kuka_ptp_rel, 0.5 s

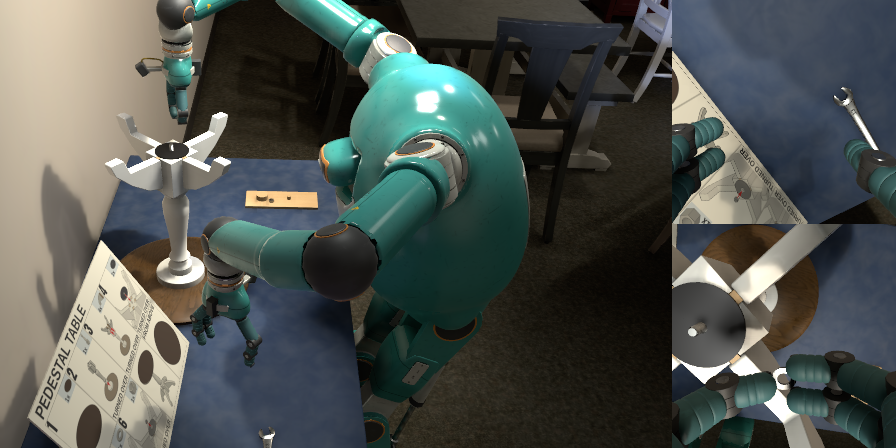R joints 120 62 -90 96 -69 86 -48, 491 -160 383, 2 -1 -100, 25 -97 1, 5, tips 0 -13 129, 12 9 130, -12 9 131. L joints 86 87 -91 127 83 -66 23, 362 302 173, 1 0 -100, -80 60 0, 82, tips 0 50 145, 12 -49 147, -12 -49 147. Torso joints 462. Base. Camera 278 1201 1059, -8 -82 -56, -100 5 7

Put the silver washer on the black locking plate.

R: PTP_REL {A1 0.62, A2 -6.60, A3 -0.15, A4 0.73, A5 0.51, A6 -2.13, A7 1.05}
R: GRIP(0.0)
R: SET_index({index_x 0.0, index_y -0.1, index_z 1.3})
R: SET_middle({middle_x 0.0, middle_y -1.2, middle_z -0.3})
L: PTP_REL {A1 0.07, A2 0.16, A3 0.05, A4 0.17, A5 -0.01, A6 -0.02, A7 0.04}
